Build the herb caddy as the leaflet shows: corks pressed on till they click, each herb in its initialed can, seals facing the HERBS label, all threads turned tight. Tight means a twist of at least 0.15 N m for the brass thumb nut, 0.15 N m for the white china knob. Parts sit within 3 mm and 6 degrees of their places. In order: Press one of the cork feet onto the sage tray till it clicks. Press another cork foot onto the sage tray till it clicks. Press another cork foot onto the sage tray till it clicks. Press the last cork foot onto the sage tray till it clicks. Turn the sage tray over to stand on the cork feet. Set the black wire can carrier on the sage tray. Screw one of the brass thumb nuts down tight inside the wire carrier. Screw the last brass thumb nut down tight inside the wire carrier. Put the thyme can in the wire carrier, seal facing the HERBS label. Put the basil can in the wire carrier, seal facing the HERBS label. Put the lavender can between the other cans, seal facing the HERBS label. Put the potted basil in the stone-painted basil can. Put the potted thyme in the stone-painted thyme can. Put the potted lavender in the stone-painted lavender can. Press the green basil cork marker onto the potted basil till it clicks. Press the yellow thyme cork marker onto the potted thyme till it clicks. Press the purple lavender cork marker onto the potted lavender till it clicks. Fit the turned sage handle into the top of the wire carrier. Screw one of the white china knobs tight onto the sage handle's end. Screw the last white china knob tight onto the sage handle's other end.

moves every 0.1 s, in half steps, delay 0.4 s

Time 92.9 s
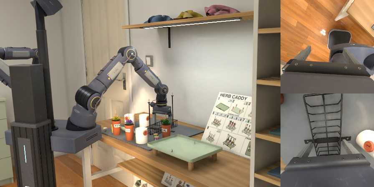C510 R526634713500600500421500561103e477519689 L331572733500600500592500461110e276509678

R500498498500500500460
hold
hold
R498498498500500500460
R498498498500500500490
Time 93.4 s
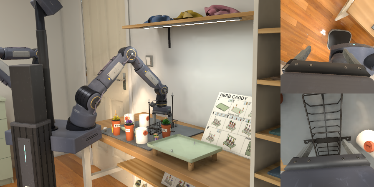C510 R526634714500600500421500561103e477519689 L331572733500600500592500461110e276509678

R498498498500500500490
R500494498500500500490
R500472498
R500440500e482470477
R498406500e472454466
R498384498e463448461
R500374498e461452460
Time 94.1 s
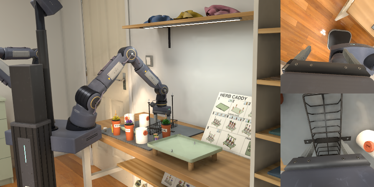C510 R526634714500600500421500561083e477519689 L331572733500600500592500461110e276509678

R501370494e465458457
R504380471500494500500
R509394442500486500500
R514424409500476500500
R518452386500468500500
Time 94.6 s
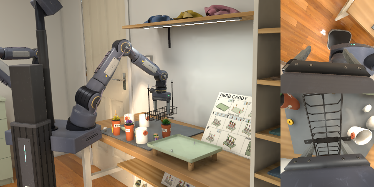C510 R526609714500600500421500561083e469507680 L331572733500600500592500461110e276510678

R520474373500462500500
R520484369500458500500
R520492369498454500500
R520498369498452500500
R522504369500450500500
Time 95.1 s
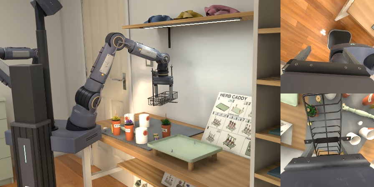C510 R529585695500600500411500546083e463499663 L331572733500600500592500461110e276509678

R522508369500450500500
R522512371498450498500
R520518373498450498500
R519524376500452500500
R520532373500454500500
